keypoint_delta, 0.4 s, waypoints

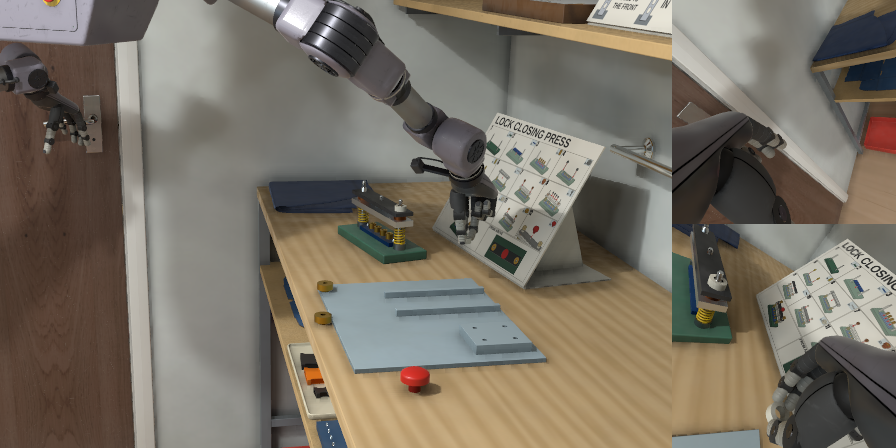R 248 493 1701, 2 100 1, 38 -2 92, 17, tips 14 31 124, 22 63 125, 5 63 125, -12 43 56, -28 40 51. L -619 415 2138, 0 100 0, -48 0 -88, 96, tips 15 12 123, 26 -105 124, 5 -106 125, -16 -106 122, -40 -102 103. Base. Camera 589, 0 27 96, 100 -1 0

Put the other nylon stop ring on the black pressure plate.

R427447623504500519503500486t501511497i500494498m500495498r500500500l500500500 L500500500t500500500 B500500500
